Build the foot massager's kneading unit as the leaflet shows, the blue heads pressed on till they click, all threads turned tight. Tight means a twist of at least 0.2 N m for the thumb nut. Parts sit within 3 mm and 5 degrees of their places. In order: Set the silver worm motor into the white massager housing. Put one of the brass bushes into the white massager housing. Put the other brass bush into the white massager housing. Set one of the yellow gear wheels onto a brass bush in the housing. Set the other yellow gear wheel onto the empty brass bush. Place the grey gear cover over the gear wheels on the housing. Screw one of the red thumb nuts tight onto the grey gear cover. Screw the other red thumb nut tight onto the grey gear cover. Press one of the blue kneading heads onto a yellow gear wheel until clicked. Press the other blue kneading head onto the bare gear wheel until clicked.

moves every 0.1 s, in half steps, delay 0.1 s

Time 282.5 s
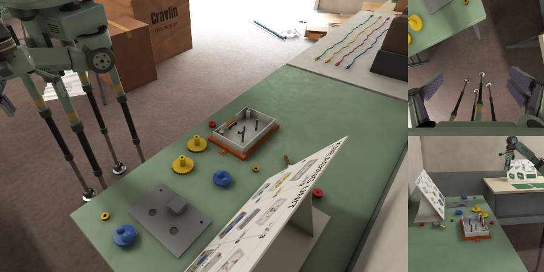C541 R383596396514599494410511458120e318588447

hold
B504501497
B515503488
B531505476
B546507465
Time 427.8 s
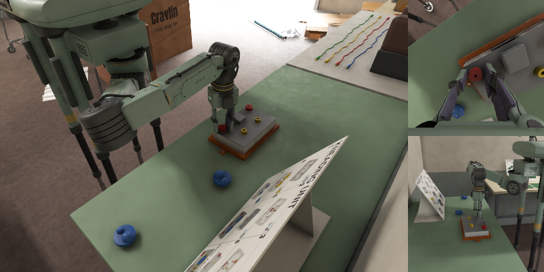C541 R510639421500600500591500541035e445585359

R500500500500388500500
R500502500498390500500e506508499
R500502500500392500500e502502500
R498498500500394500500e498496500
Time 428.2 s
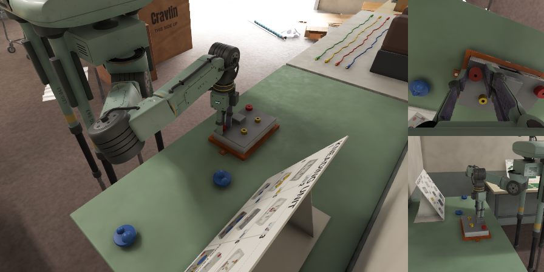C541 R510639421500600500535500594035e448593357

R500500500500392500500e500502500
R500500500500390500500e498490500
R500500500500390500500e498496500
R500500500500390500500e504504499
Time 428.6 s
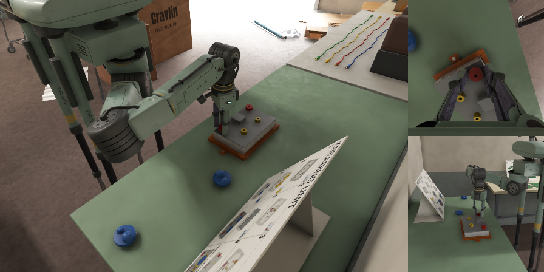C541 R510639421500600500459500591035e447592357

R500500500500392500500e500500500
R500500500500390500500e502508498
R500500500500390500500e498494500
R500500500500388500500e504504499
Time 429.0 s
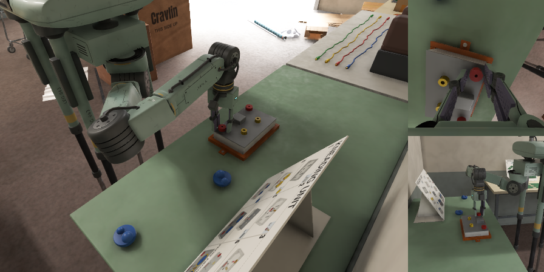C541 R510639421500600500411500546035e448593357

R500500500500390500500e496490501
R500500500500392500500e502502500
R500500500500392500500e498500498
R500500500500390500500e502502500
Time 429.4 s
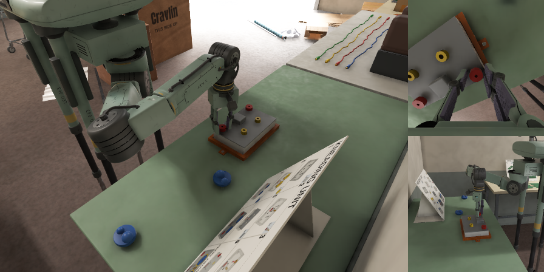C541 R510639421500600500408500460035e448592357

R500500500500390500500e500504498
R500500500500392500500e500498500
R500500500500388500500e500500500
R500500500500398500500e496488501
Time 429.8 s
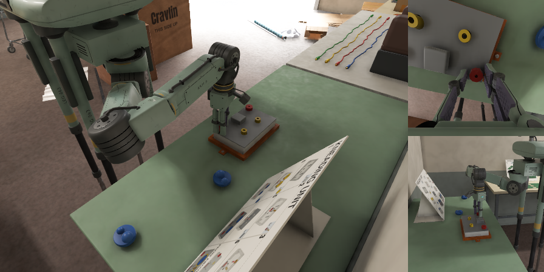C541 R510639421500600500463500407035e448593357

R500500500500434500500
Re496492501
hold
hold
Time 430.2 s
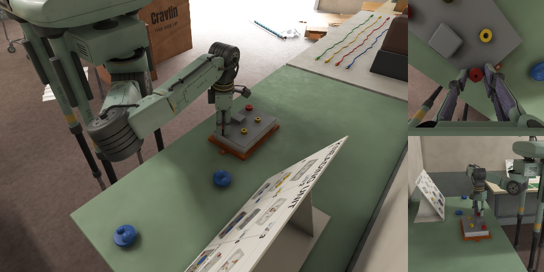C541 R510639421500600500502500400035e447591358

R500500500500502500482
hold
R500500500500502500500
hold
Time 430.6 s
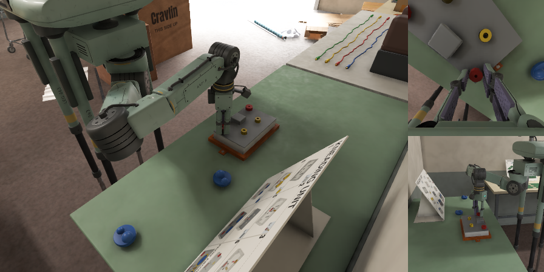C541 R510639421500600500501500400027e447591358

R500500500500502500500
R500500500500510500500
R500500500500546500500e492480503
R500500500500584500500
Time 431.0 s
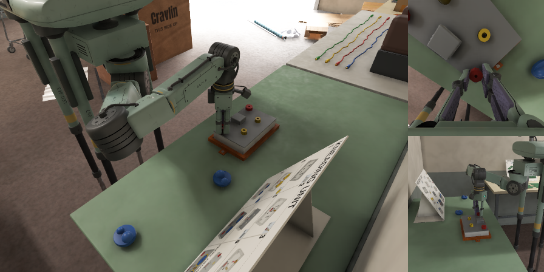C541 R510639421500600500495500400025e447591358

R500500500500606500490e483452509
R500500500500608500500
R500500500500610500500e482446513
R500500500500610500500e491476506
